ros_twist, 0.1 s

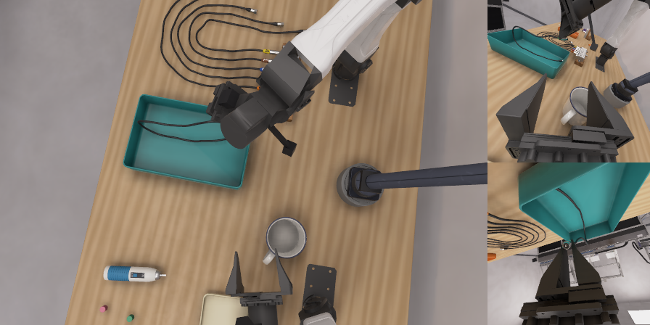R 324 -74 922, 66 -7 -75, 19 98 7, 10. L 224 190 946, 22 -96 -17, -96 -24 14, 75. Camera 256 123 1628, 3 -16 -99, -99 -16 -1

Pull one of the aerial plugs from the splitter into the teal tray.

right_twist: {linear: {x: 0.020, y: 0.003, z: -0.115}, angular: {x: -0.07, y: 0.89, z: -0.01}}
right_gripper: {position: 0.000}
left_twist: {linear: {x: 0.000, y: 0.000, z: 0.000}, angular: {x: 0.00, y: 0.00, z: 0.00}}
left_gripper: {position: 0.075}
